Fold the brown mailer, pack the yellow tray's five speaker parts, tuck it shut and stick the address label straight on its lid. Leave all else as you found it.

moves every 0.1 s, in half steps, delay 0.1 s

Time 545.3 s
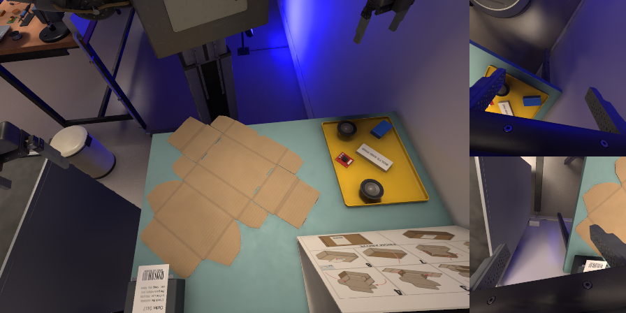C560 R388601299500600500593500536110e349513343 L595612408500600500593500536110e563494383

hold
B496500499
B485500497
B470500494
B456500492
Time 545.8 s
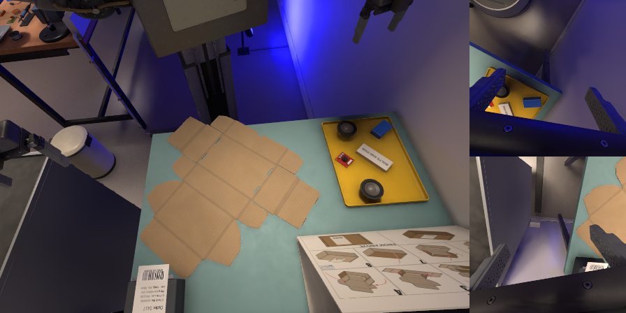C560 R386602304500600501593500536110e346513350 L593612411500600501593500536110e560494387

B446501490
B440501488
B439501489
B444500491
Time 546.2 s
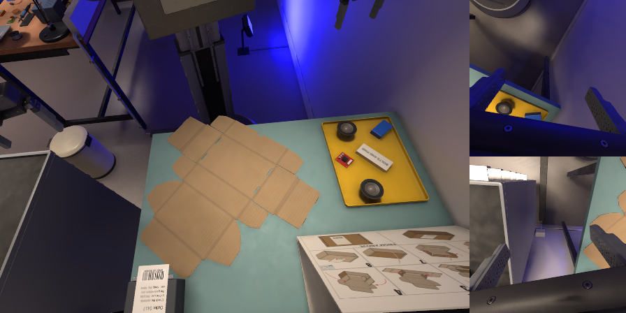C560 R372601331500600500595500533110e335513376 L583611431500600500595500533110e550494407

B452500492
B465500493
B479500495
hold
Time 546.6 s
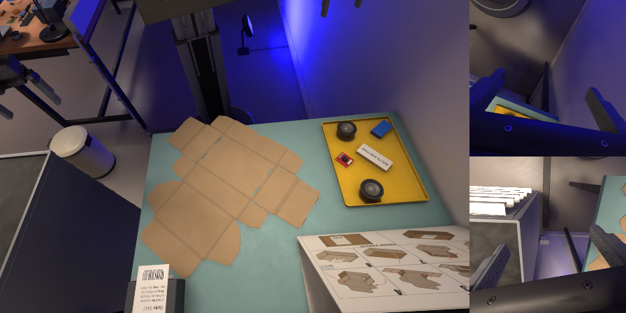C560 R365600348500600499595500531110e328513393 L578611444500600499595500531110e544494420

hold
hold
hold
hold
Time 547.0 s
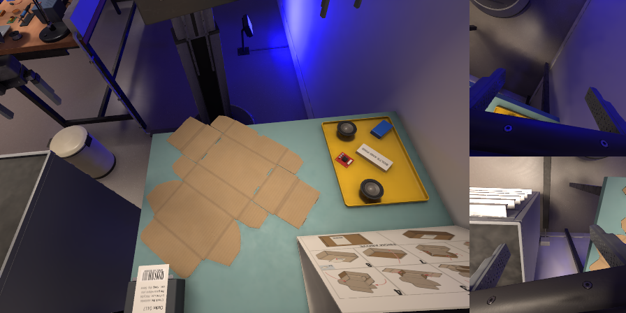C560 R365601346500600500595500531110e328513393 L578612442500600500595500531110e544494420

hold
hold
hold
hold
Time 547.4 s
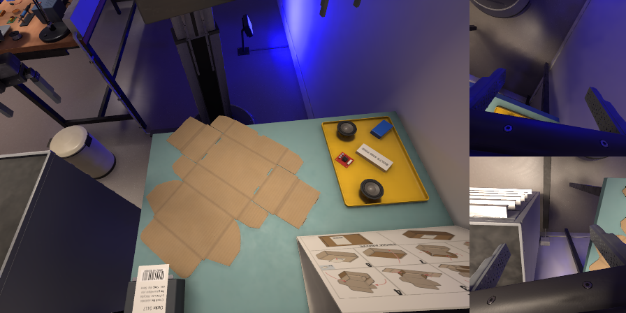C560 R365601347500600500595500531110e328513393 L578612443500600500595500531110e544494420

hold
hold
R471490479485518493460e473506531 L533512450491508484500
R443486454471536484460e438534561 L567526391484514467500
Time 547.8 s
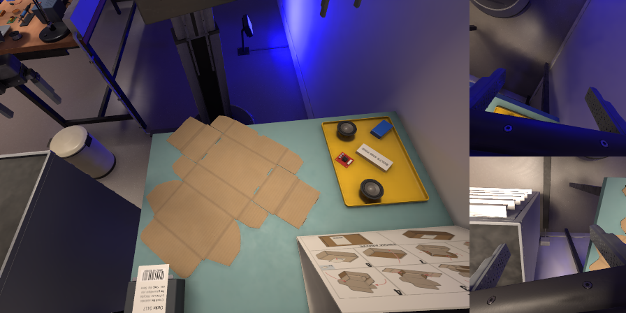C560 R364600346501600497596500528110e327514395 L580612441503600498595498530110e544495419

R433500440462548471460 L580538336472518456500
R445526443463548462460 L569540314462518456500e470572433
R478544455472534461460 L554534320456520458500e477570443
R515550470480518465473e454626525 L544524344458520461500e478566452
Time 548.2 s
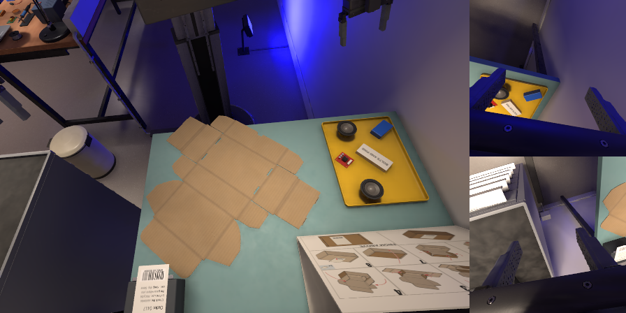C560 R353603335519594472598480500070e309536407 L594620408529592475595476521110e538509406

R540550477484506470500e474592516 L539520357459520463500e475572454
R569552480488496469500e487596499 L538522329453534455500e473592448
R599558481491486470500e502630474 L530520290447554442500e478620445
R617558481495476472500e525658448 L525504279441570431500e502632454
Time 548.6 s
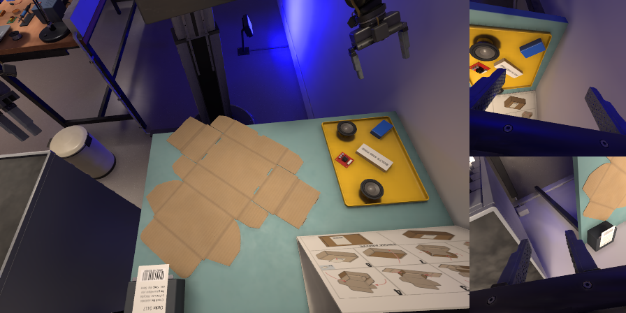C560 R365614332538585465592460504048e306557407 L601624375544569442588453511110e533526396

R626552484498468480500e541640434 L524488292440576425500e527648466
R632538490498462487500e555598422 L508478328441580431500e523678474
R638528498497458495500e560554418 L475480361449584445500e504700485
R629526502495458503500e565532415 L430484388465588461500e493696500
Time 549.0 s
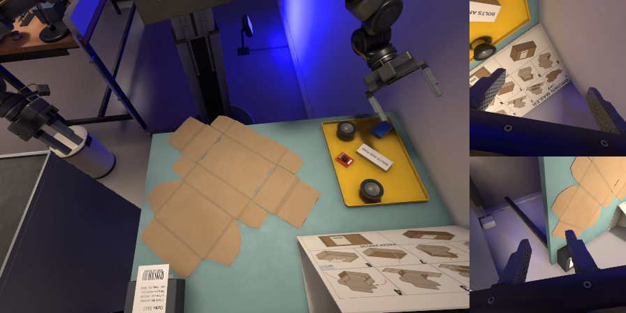C560 R390623329554580475583451526048e316578393 L603621340523524406560420494110e536558390

R612528499495460511500e569516414 L396486402479590471500
R591530497494464516500e571504418 L388490422496586463500
R575532496493466522500e572498425 L397494441507584448500
R563530495491470526500e569488431 L421498461514576436500
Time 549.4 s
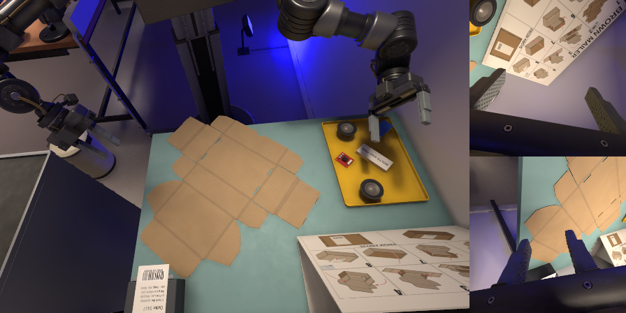C560 R410629328551585486578461549048e330580377 L583619323472521406527408472110e535585394

R544526493491478526500e558482444 L455504478517558437500
R527524490492484523500e548480456 L482508488515542438500
R517524490493486522500e543482464 L497508492513534439500
R514524488492486523500e546480465 L497506490513530439500
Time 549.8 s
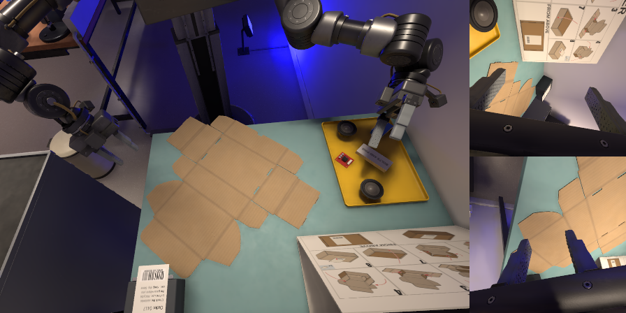C560 R417634327539591487576476561048e340577367 L578620320457546423476411460110e539590396

R508524484491488526500e545474466 L496508488514526436500
R504524482492488527500e547474466 L496510483513522435500
R501522480492490527500e550474467 L494508482511522433500
R497522478492490527500e551472469 L494506477510520434500
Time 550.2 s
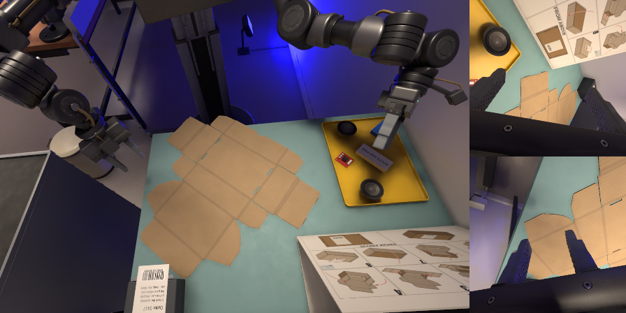C560 R418638323523596485573493568048e349572361 L577622317471569434435435461110e537593397

R490520475491490529500e546466472 L488506476505520435500
R486516473492490530500e552466473 L483504473503518434500
R484514474492492530500e551468476 L480502472501518433500e461538511
R483514473492492530500e553468477 L478498472499518432500
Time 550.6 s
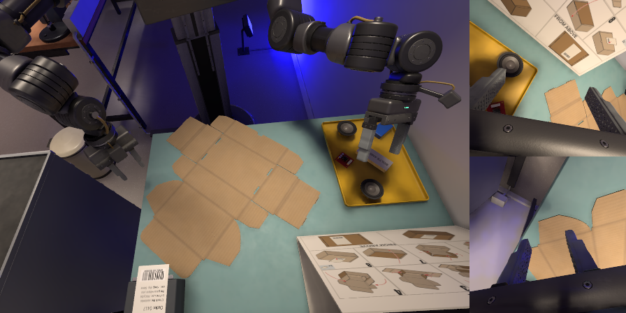C560 R416642319508598481569508572048e356567357 L575622312493579439411467468110e532597398

R479512471490492531500e554468479 L469502473497518433500
R477504467490492531500e555464481 L462496471493518434500
R474502470490492531500e554468483 L459496470493520434500
R476502473492492527500e550472487 L453494472491522435500
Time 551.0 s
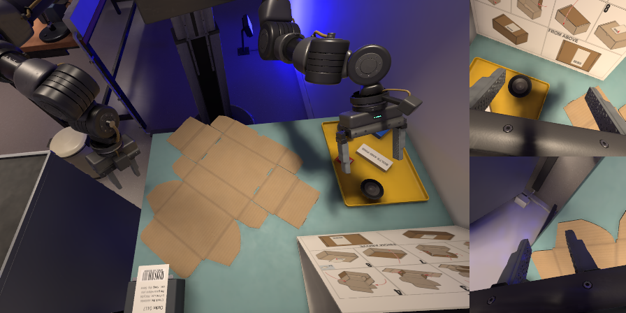C560 R411644312486596475560528575048e369559352 L567622306523573435403515482110e522608402

R486500483496496518500 L447490474488524435500
L439492477485524434500e477562543
L433490479485526434500e485558545
L428490482485528434500e494556546
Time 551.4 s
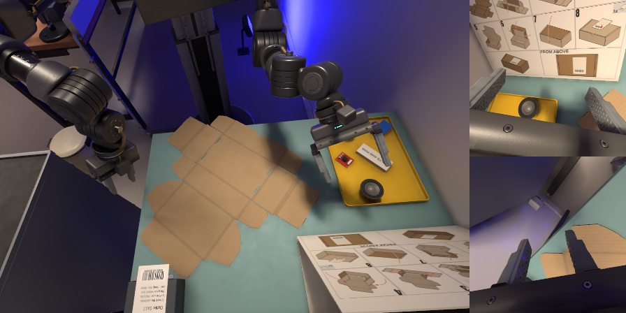C560 R410644310479594473556534575048e373557351 L556620301540552425417555494110e518618409

L425488487484534433500e499558550
L421490492485538430500e512558555
L418490495484540428500e524552554
L416490496482542427500e537544549
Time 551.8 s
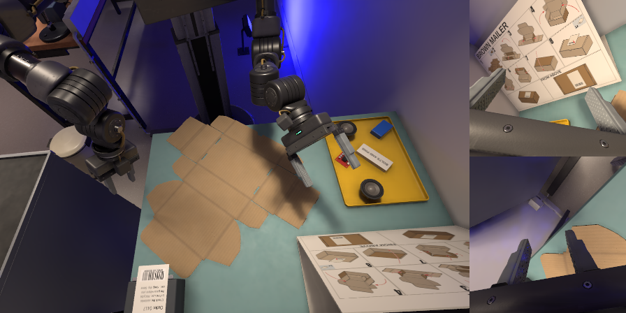C560 R410644310479594473556534575048e373557351 L540618299539525411450587503110e519629419

L408492494483546424500e553534543
L406494495486550424500
L403496495486552422500
L404496499486554422500
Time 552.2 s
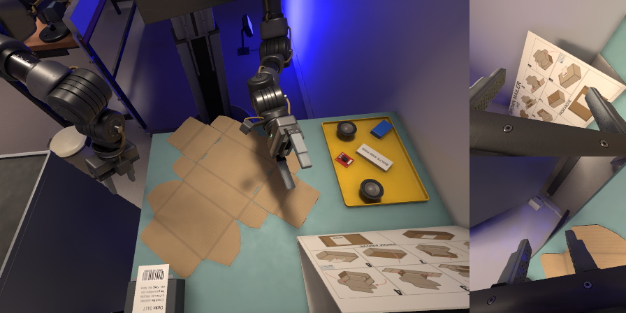C560 R409644310479594473556534575048e373557351 L522616298514501401501600501110e530633425

L406500505485556423500
L408500511484558426500
L410504515484560426500e588454482
L412506521485560427500e584440473
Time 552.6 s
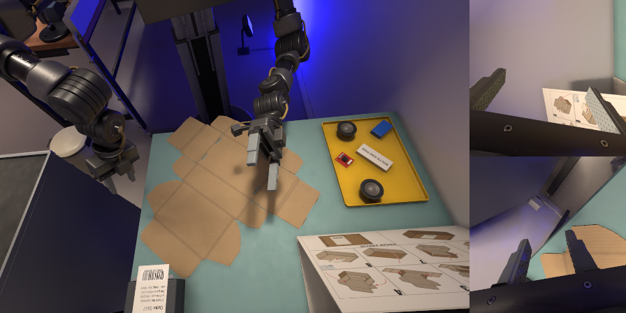C560 R410644310479594473556534575048e373557351 L502617300474493404547586481110e544629425

L419512531486560429500e580432468
L423518540486560432500
L429522545487562433500
L433528550490562434500
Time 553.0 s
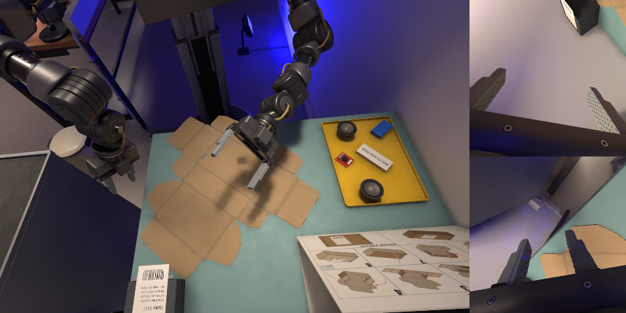C560 R410644310479594473556534575048e373557351 L486620307438505422567555450110e557616419

L440542557493562434500
L446554563497562436500
L451558566498562438500
L459556566497558441500
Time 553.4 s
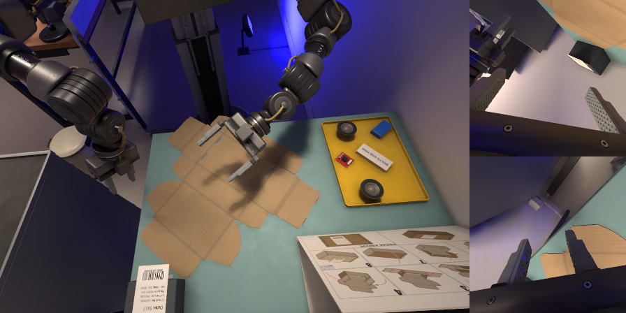C560 R410644310479594473556534575048e373557351 L474631320419533452557526422110e560600409

L469552566498554445500
L478546562501550450500
L482542562503548452500e458420454
L482542557501548450500e439420452
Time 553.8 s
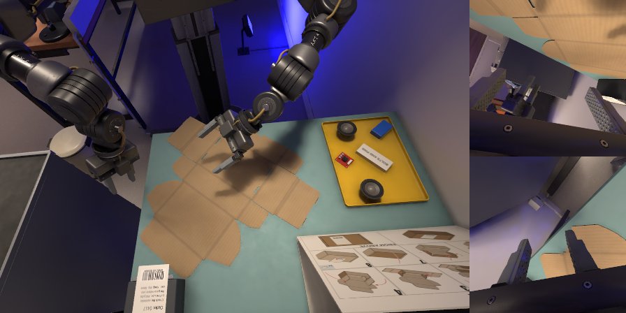C560 R410644310479594473556534575048e373557351 L469641333423561480532509406110e554586400

L480544551501552446500e409416447
L482534537501546450500
L489518520502528469500
L499504506501510487500
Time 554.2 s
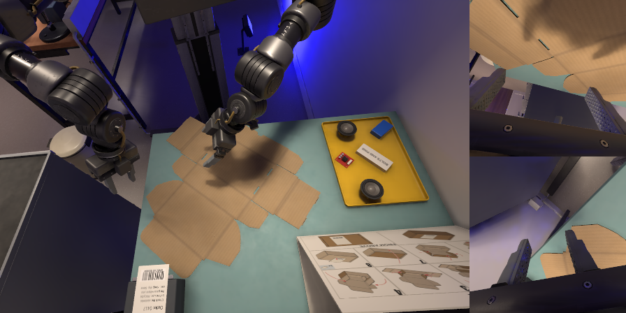C560 R409644310479594473556534575048e373557351 L466647340442581500506504400110e538573392

hold
L504498499
hold
hold
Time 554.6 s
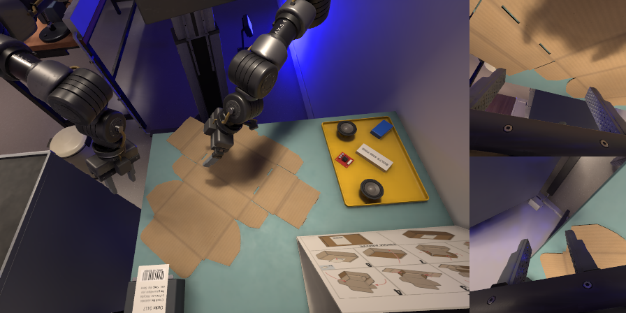C560 R410644310479594473556534575048e373557351 L467647340443582501505504400110e538572392

R496500501 L496500501
R496502501 L496498501
hold
hold
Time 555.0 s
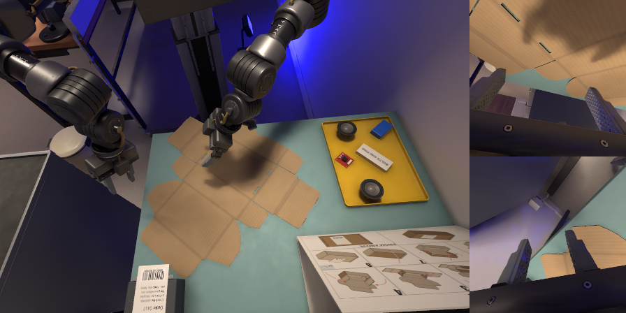C560 R409644310479594473556534575048e373557351 L466647340443582501505504400110e537572392

L500500500
hold
L500502500
R504522499e510504497 L500520500
R506552498e521510495 L500544500
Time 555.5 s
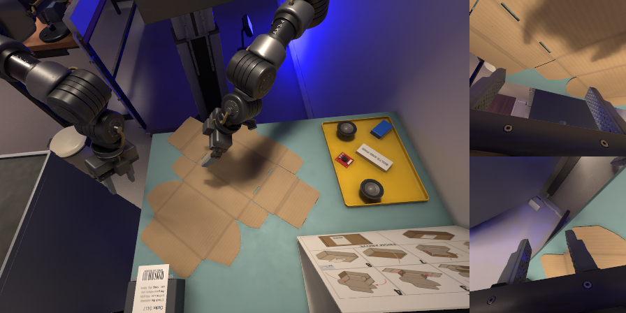C560 R409644310479594473556534575048e373557351 L466648340443582501505504400110e537573392

R509580496e525528494 L500570500
R511592495e527546496 L502580499500502500500
R508582497e520546498 L503572500
R506556498 L500548500
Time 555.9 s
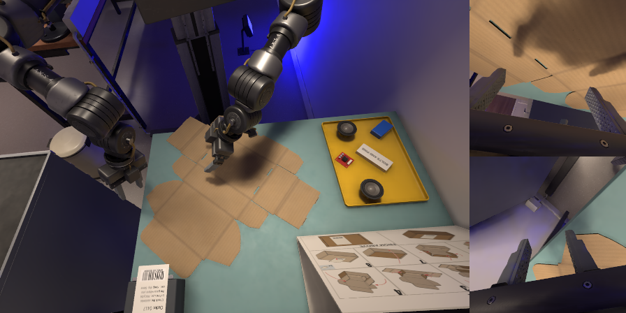C560 R411660309479594473556534575048e379565350 L466661340443582501504504400110e532581392

R502526499 L501524502
hold
hold
L500502500
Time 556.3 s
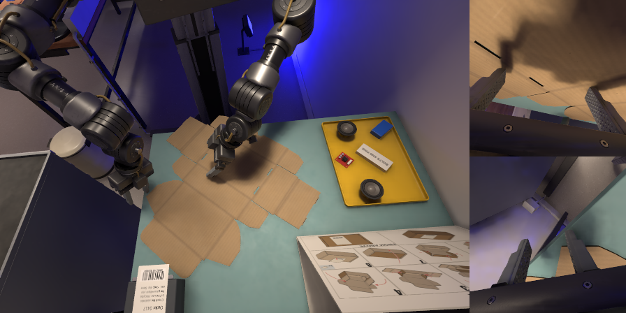C560 R411665309479594473556534575048e380567350 L466665340443582501504504400110e531583393

hold
R503502493500498500500
R511502477500490500500 L500504500
R518502460500482500500
R523502447499476498500
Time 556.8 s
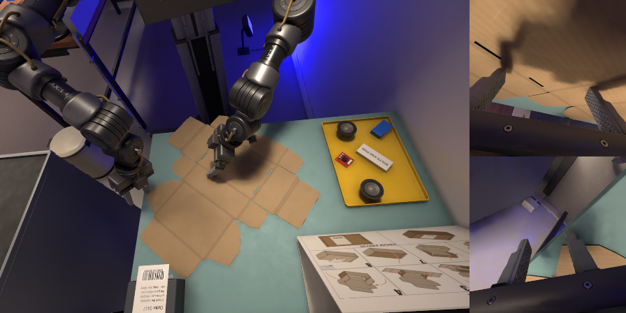C560 R412665307480594472553534578048e381567350 L466665340443582501504503400110e531583393

R526502443499472498500
R531504436497470500500 L498504501503500500500
R535504436497468500500 L498504501
R540504435497466500500
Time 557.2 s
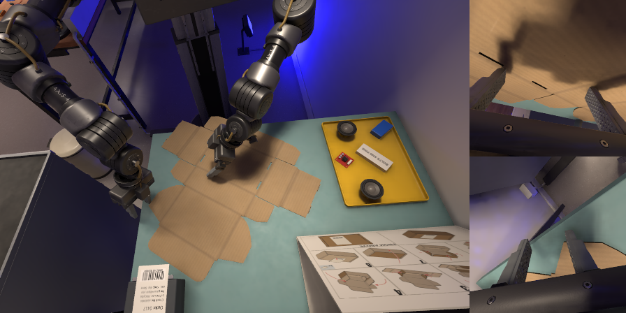C560 R417665296486594469538534586048e387568349 L466665340443582500504503400110e531584393

R544504437500464500500
R548504439500464500500
R548504446497466500500
R547504452497468500500
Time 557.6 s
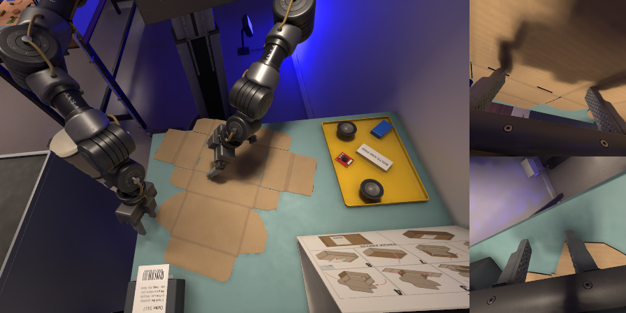C560 R425665284494594467516533593048e397570349 L466665340443582500505503400110e531584393

R544504459497472500500
R542504466500476500500
R531492475500482500500
R517466490
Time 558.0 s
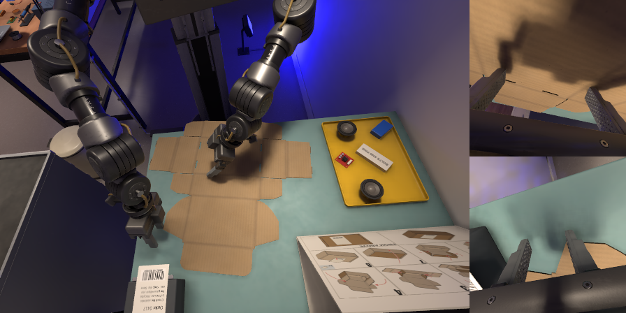C560 R434665277500594466498534594048e408574351 L466665340443582500505503400110e532584393

R505446514498498497500
R497448548495498493500
R496460574495496489500
R495472594492494486500
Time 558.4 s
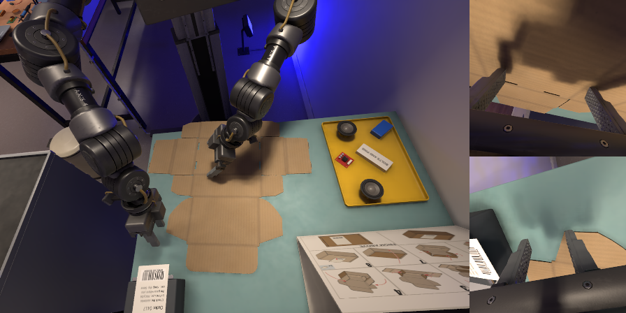C560 R435656282504593464495536593048e393564349 L466665340442582500504503400110e532584393

R498480614492494481500
R497490634491492480500
R497492644489490478500
R496494650491490480500
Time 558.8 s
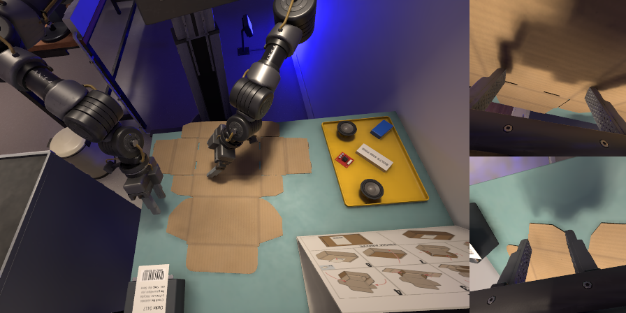C560 R435652305517590459495543590048e369562352 L466665340443582500504503400110e531584393

R499494650491492480500
R509496651492492481500e446522521
R530502646495494486500e501524502
R551508638497496492500e569518476
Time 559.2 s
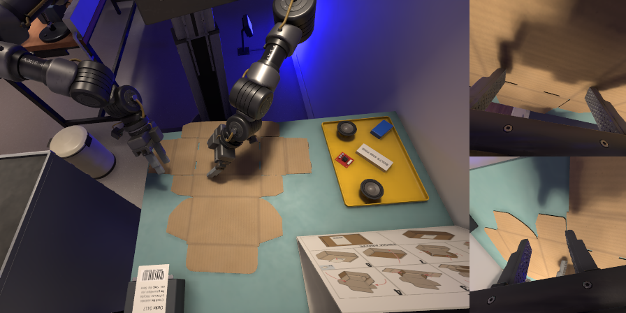C560 R436651334530583454496550587048e359565356 L466665340443582500505503400110e531583393

R569514632e644510457
R577512622e710492457
R573512610e751480477
R564510597e771472509
